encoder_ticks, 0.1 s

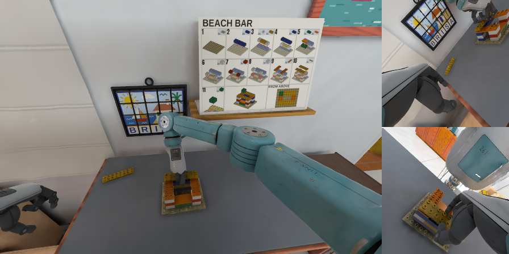R joints 87 5 -85 47 104 -108 -125, 501 -83 86, 5 -6 -100, -99 15 -6, 17, tips 16 23 107, 18 65 108, 7 45 65. L joints 95 84 -91 129 70 -52 27, 440 301 153, 0 0 -100, -91 42 0, 26, tips 15 -18 124, 15 -75 125, 7 -44 74. Torso joints 275. Base. Head -16 34. Camera 166 -24 548, 80 -23 -56, -28 -96 0
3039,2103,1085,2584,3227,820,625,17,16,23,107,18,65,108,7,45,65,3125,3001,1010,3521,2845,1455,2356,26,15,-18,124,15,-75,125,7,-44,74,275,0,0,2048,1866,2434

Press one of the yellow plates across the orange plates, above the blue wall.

3038,2104,1086,2583,3227,822,628,2,16,25,106,18,60,106,7,45,65,3125,3001,1010,3520,2845,1456,2356,26,15,-18,124,15,-75,125,7,-44,74,275,0,0,2048,1867,2434
